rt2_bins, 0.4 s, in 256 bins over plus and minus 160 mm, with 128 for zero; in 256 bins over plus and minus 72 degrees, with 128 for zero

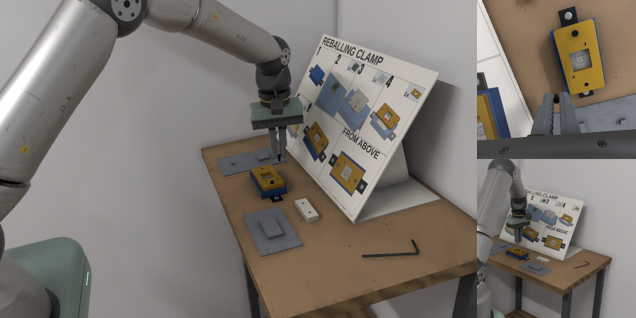R 581 280 61, 0 0 -100, -98 19 0, 8. Camera 332 -482 482, 17 86 -47, 96 -25 -11

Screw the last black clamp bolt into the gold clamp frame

0 116 128 128 128 128 213 239
